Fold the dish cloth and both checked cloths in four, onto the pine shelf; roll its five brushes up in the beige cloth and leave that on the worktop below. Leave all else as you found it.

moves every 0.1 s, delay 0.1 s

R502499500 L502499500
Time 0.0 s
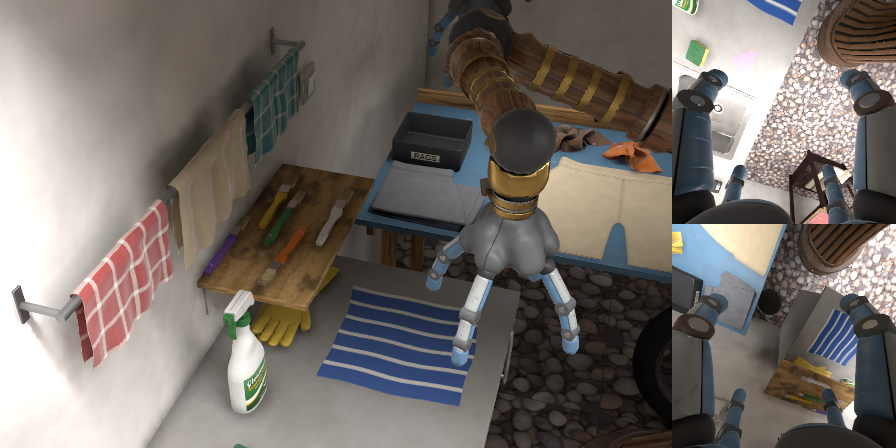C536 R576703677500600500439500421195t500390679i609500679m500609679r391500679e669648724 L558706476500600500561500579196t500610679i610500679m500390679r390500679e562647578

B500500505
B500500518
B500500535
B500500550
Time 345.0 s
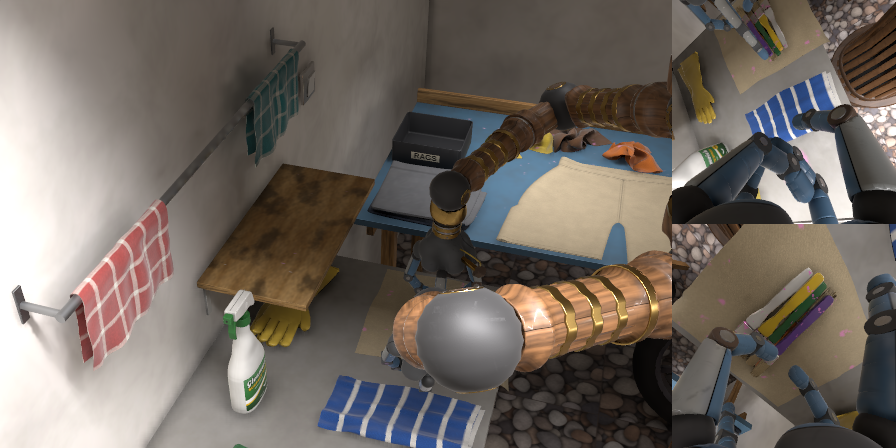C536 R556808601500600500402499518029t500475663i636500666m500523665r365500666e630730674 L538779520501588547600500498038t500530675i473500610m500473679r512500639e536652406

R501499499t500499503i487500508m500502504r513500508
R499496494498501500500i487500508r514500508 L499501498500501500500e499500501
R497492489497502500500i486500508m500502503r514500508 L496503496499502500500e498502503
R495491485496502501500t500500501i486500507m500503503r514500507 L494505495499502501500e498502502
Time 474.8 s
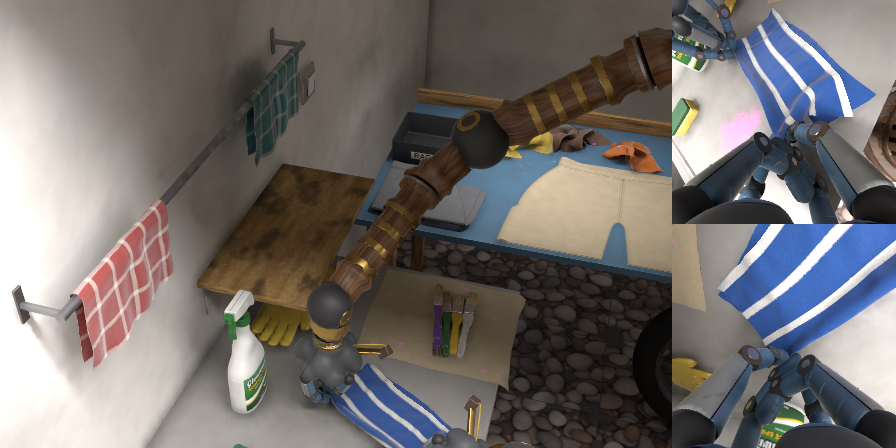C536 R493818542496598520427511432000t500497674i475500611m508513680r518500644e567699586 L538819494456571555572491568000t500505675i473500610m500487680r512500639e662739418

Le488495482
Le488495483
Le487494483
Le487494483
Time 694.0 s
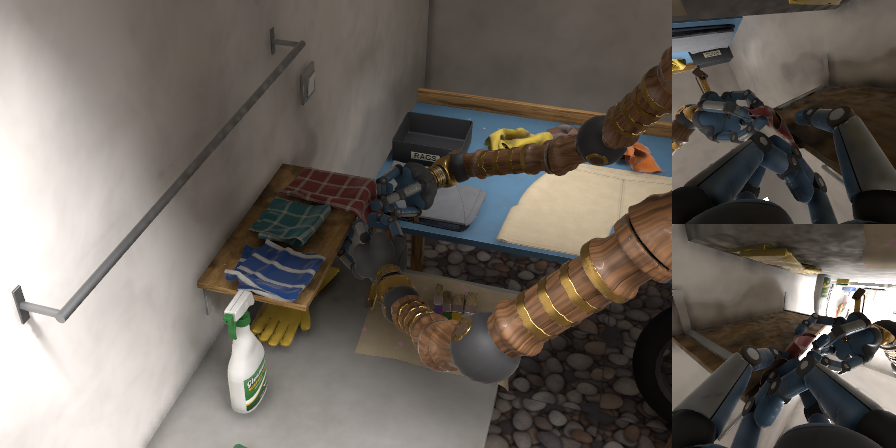C536 R521786658421500438548436440000t500497674i474500609m500515679r516500640e644733641 L514784635475500597416550479037t500534681i473500610m500477679r515500640e557730480

Lt500488499m500507499
Lt500484496m500508498
Lt500483494m500509497
Lt500482493m500509496
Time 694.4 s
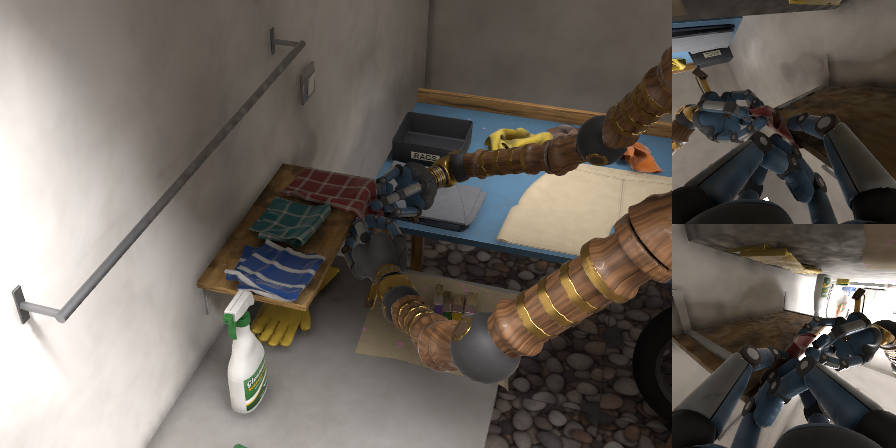C536 R521786658421500438548436440000t500496674i474500609m500515679r516500640e644733641 L514784635475500597416550479014t500519680i473500610m500485678r515500640e557730480

Lt500483492m500510496
Lt500487494m500509496
Lm500510495
hold
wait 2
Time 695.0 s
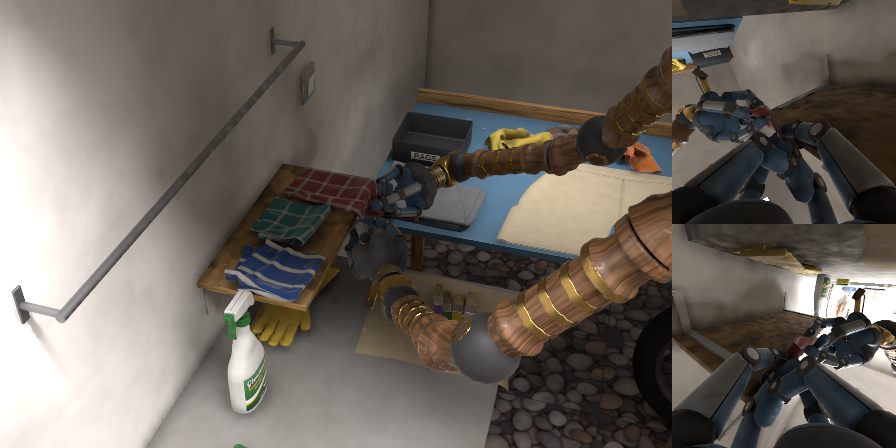C536 R521786658421500438548436440000t500496674i474500609m500515679r516500640e644733641 L514784635475500597416550479000t500508677i473500610m500489678r515500640e557730480

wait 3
R502498498
R504498498499500499500 L504498498500500497500
R507497498498500498500 L507498497501500495500
R509496497498500497500 L509498496502500493500
R511495497497501496500 L510497496502499492500
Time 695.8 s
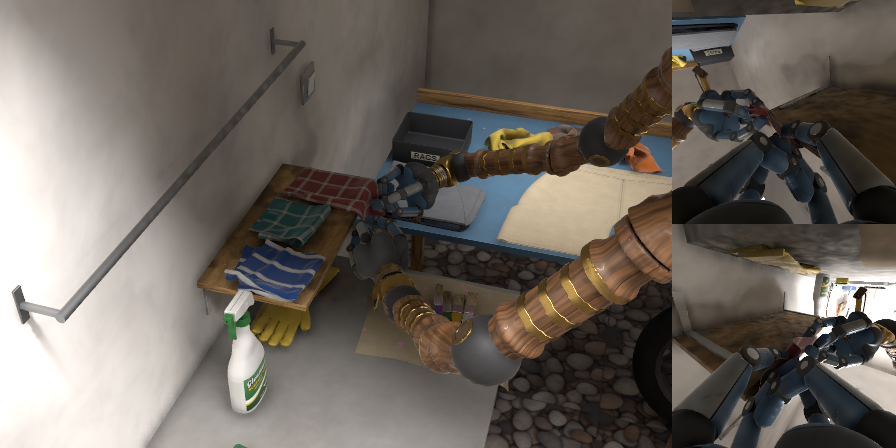C536 R521786658421500438547435441000t500496674i474500609m500515679r516500640e646734640 L515784635475501597418553479000t500508677i473500610m500489678r515500640e558730479

R511494497497501496500 L510496496502499491500
R511494497496500496500 L510496496502500490500
R511493497496500496500 L510495496502500490500
R510492497496500496500 L510495496502499489500
